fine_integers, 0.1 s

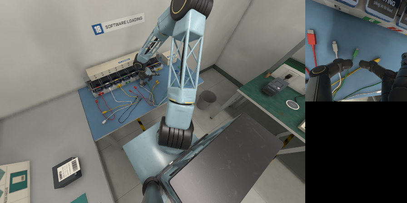R 610 -209 846, 3 -23 -97, 13 -96 23, 15, tips 0 -21 158, 30 124 157, 0 18 160, -30 125 157. Base. Camera -3 163 1631, 44 -31 -85, -57 -82 0
61013,-20894,84562,29000,1956,201,1497,0,-2061,15818,3034,12446,15679,0,1766,16030,-3034,12454,15666,0,0,0

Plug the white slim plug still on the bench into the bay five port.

61021,-20939,84742,28671,6278,673,1489,0,-2079,15811,3034,12379,15746,0,1779,16023,-3034,12462,15657,1,-2,-2
